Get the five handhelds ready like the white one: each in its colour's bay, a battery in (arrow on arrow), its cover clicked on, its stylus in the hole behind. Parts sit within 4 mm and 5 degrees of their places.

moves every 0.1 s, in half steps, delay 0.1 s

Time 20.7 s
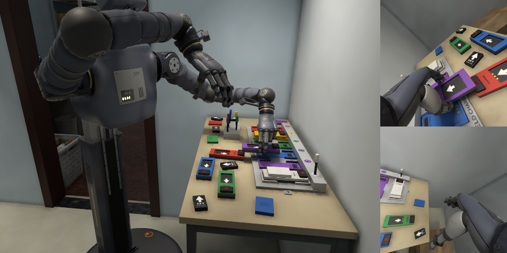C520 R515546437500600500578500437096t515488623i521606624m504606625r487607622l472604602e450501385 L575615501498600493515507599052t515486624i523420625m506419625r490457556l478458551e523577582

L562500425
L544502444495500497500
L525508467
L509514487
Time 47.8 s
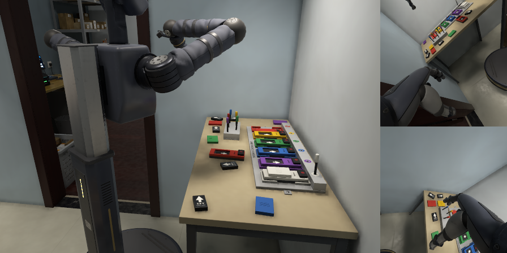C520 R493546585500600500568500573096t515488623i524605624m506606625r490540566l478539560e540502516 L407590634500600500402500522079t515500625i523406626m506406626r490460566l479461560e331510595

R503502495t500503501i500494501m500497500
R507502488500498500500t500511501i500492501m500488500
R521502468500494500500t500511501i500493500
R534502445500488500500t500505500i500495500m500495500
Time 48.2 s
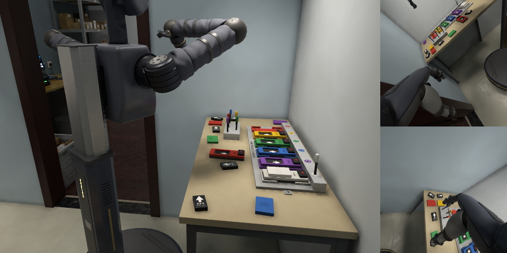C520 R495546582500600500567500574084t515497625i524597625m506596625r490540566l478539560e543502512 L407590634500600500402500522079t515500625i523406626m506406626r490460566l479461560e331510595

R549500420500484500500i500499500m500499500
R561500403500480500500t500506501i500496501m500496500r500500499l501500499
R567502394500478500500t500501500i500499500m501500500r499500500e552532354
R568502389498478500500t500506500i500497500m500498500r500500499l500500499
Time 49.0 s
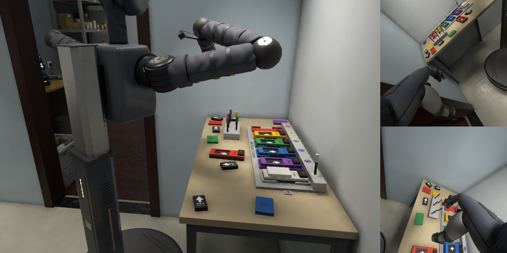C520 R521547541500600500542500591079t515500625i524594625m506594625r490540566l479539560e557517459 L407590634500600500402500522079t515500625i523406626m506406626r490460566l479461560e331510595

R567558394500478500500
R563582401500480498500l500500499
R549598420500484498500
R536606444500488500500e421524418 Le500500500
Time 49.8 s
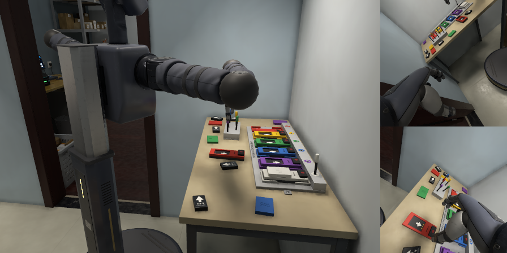C520 R539588512500600500524500597079t515500625i524594626m506594625r490540567l478539559e529534409 L407590634500600500402500522079t515500625i523406626m506406626r490460566l479461560e331510595

R500608500
R500606500
R500596500
R500578500
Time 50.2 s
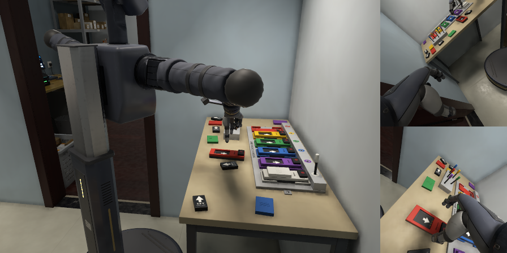C520 R539608512500600500524500597079t515500625i524594626m506594625r490540567l478539559e533534412 L407590634500600500402500522079t515500625i523406626m506406626r490460566l479461560e331510595

R500550500
R500524500
R500510500500500500500
hold
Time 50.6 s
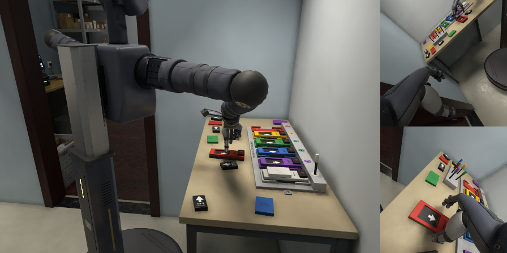C520 R539617512500600500524500597079t515500625i524594626m506594625r490540567l478539559e537536416 L407590634500600500402500522079t515500625i523406626m506406626r490460566l479461560e331510595

hold
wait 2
R500510498t500502500i500496500m500496500
R500520498t500503500m500495500
R502528500i500496500m500495500
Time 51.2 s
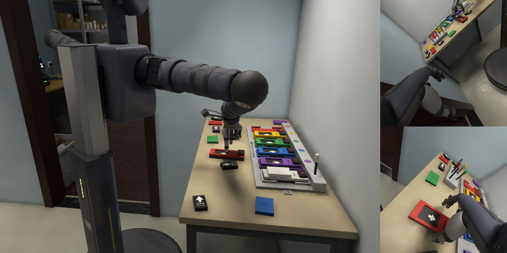C520 R539619512500600500524500597076t515501625i524592626m506592625r490540567l478539559e537536416 L407590634500600500402500522079t515500625i523406626m506406626r490460566l479461560e331510595

R502534501t500503500i500495500m500495500
R500530500m500495500
R498522500t500503500i500495500m500495500
R500514500i500495500m500495500
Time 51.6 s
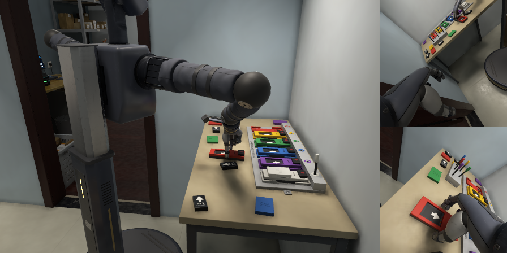C520 R539624512500600500523500597068t515504625i524587625m506586625r490540567l478539559e539537419 L407590634500600500402500522079t515500625i523406626m506406626r490460566l479461560e331510595

Rt500503500i500495500m500495500
Rt500503500i500495500m500495500
Ri500495500m500495500
Rt500503500i500495500m500495500
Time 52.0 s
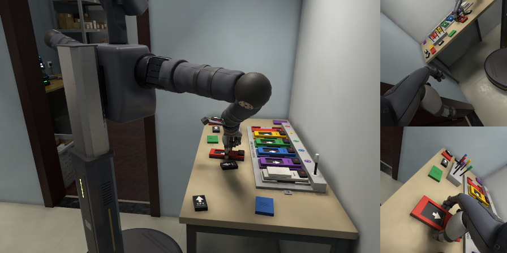C520 R539626512500600500523500597058t515507625i524581626m506581625r490540567l478539559e540537419 L407590634500600500402500522079t515500625i523406626m506406626r490460566l479461560e331510595

Rt500499500i500495500m500500499
Rt500506500i500497500m500497499r500500499
Rt501521498i499492499m500491498r500500497l501500498
Rt502534494i499486497m500485496
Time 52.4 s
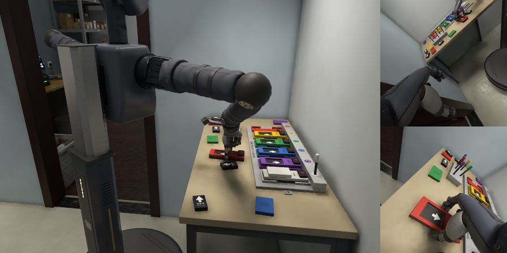C520 R539626512500600500524500597055t515508625i524577626m506578625r490540566l478539559e540537419 L407590634500600500402500522079t515500625i523406626m506406626r490460566l479461560e331510595

Rt502535493i499484497m499484496r500500497l501501497
Rt502536492i498481496m499481495r500500497
R500502500i498481496r500500497l500500498
Rr500500497l500500498
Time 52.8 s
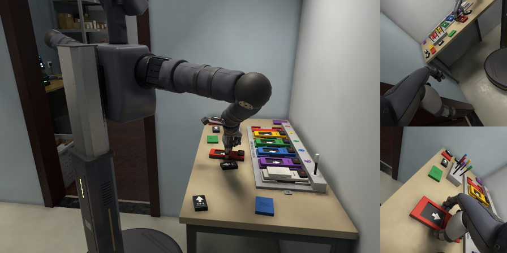C520 R539626512500600500524500597052t515510625i523577626m506577625r490540562l479540556e540537419 L407590634500600500402500522079t515500625i523406626m506406626r490460566l479461560e331510595

Rr500500497l500500498
hold
Rr500501497l500501498
R500498500
R500488500
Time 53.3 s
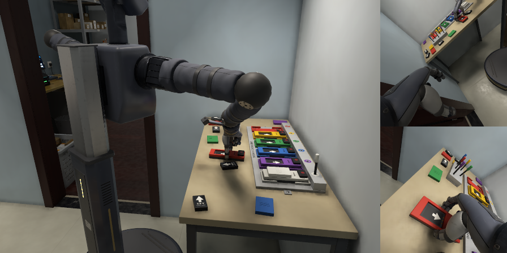C520 R539626512500600500524500597052t515510625i523577626m506577625r490540558l479540553e540537419 L407590634500600500402500522079t515500625i523406626m506406626r490460566l479461560e331510595

R500464500r499501499l500501499
R500434500
R501408504
R506396509r500502499e473494472
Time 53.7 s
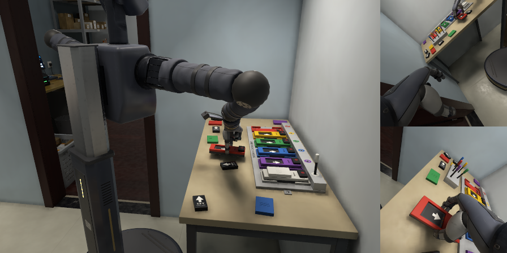C520 R540615512500600500524500597052t515510625i523577626m506577625r490541557l478542552e535535414 L407590634500600500402500522079t515500625i523406626m506406626r490460566l479461560e331510595

R518408523500498500500e493502496
R537434543502498500500
R559462566502498500500
R576486587504496499500
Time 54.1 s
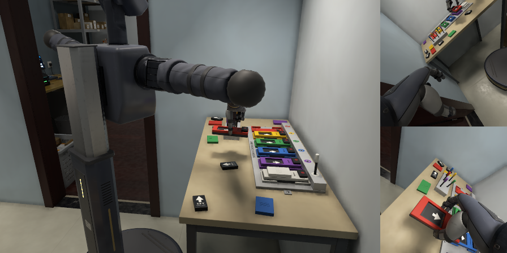C520 R544598517501600501523499597052t515510625i523577626m506577625r490543556l478542551e536535415 L407590634500600501402500522079t515500625i523406626m506406626r490460566l479461560e331510595

R585498599504496499500e571504590
R588502600504498499500e564498596
R590500602506498499500e552500599
R590502602506496499500e545504600
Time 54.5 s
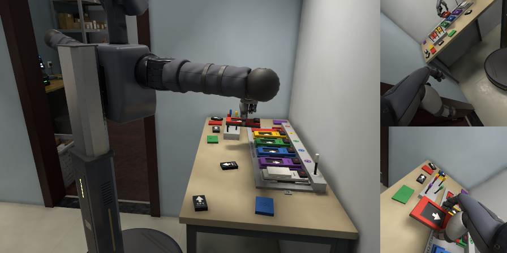C520 R562596538500600503520497598052t515510625i523577626m506577625r490543556l478542551e550536434 L407590634500600500402500522079t515500625i523406626m506406626r490460566l479461560e331510595

R590504602505496497500e537504604
R592502601505498497500e530504610
R592502599506498499500
R590500600505496497500
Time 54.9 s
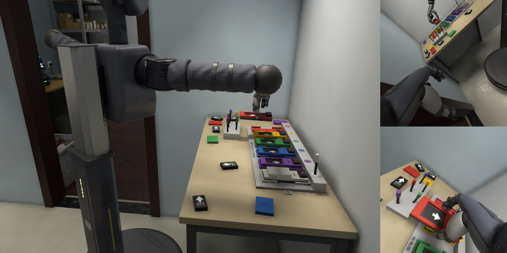C520 R581596560501600507517493598052t515510625i523577626m506577625r490543556l478542551e559537457 L407590634500600501402500522079t515500625i523406626m506406626r490460566l479461560e331510595

R581506590505496497500
R567512573
R549532550503500497500
R527558528
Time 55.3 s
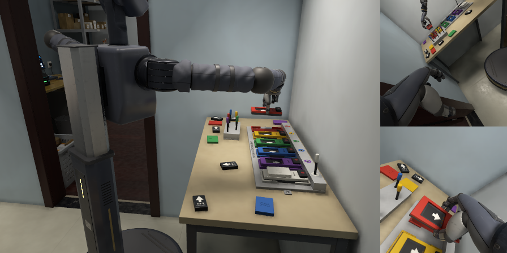C520 R598597580501600510514490598052t515510625i523577626m506577625r490543556l478542551e559542482 L407590634500600500402500522079t515500625i523406626m506406626r490460566l479461560e331510595

R513578509e487538532
R506584499e489538521
R503572497e489534515
R501546498
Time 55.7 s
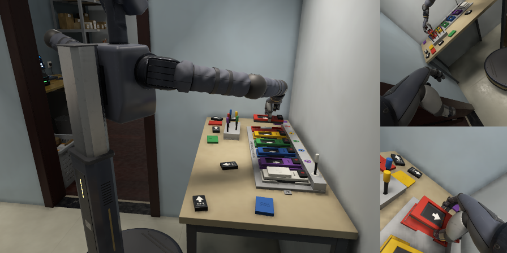C520 R602611584501599511514489598052t515510625i523577626m506577625r490543556l478542551e556550491 L407590634500600500402500522079t515500625i523406626m506406626r490460566l479461560e331509595

R500518500
hold
hold
hold
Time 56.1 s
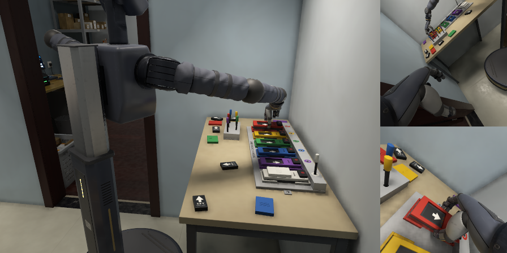C520 R602617584502599511515489598052t515510625i523577626m506577625r490543556l478542551e555554493 L407590634500600500402500522079t515500625i523406626m506406626r490460566l479461560e331510595

hold
R500500502500500498500
R499500502499500494500
R497504503
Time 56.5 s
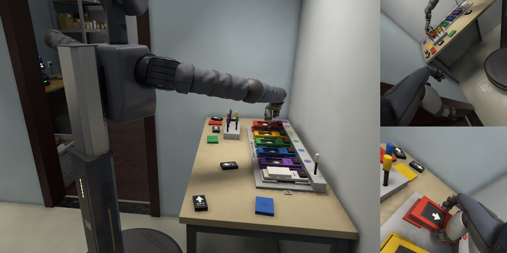C520 R602617585504599511514489598052t515510625i523577626m506577625r490543556l478542551e556553492 L407590634500600500402500522079t515500625i523406626m506406626r490460566l479461560e331510595

R499512502499500496500
R500516502
R500516498
R499510496
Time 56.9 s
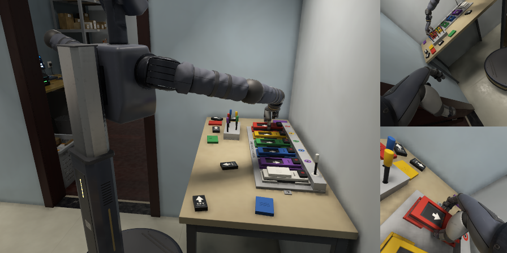C520 R603620585506599510514489598052t515510625i523577626m506577625r490543556l478542551e555554493 L407590634500600500402500522079t515500625i523406626m506406626r490460566l479461560e331510595

R499504494
R499504496494500501500
R500508502486500503500
R501512504484500502500
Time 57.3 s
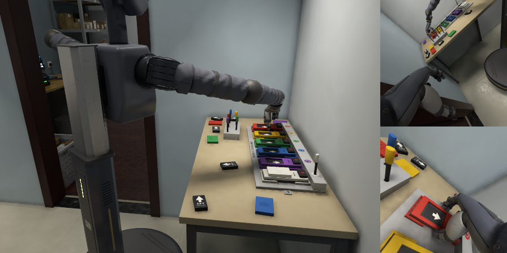C520 R602621584504600506514494599052t515510625i524577626m506577625r490543556l478542551e554555496 L407590634500600500402500522079t515500625i523406626m506406626r490460566l479461560e331510595

R501510504486500501500
hold
R500502500
hold
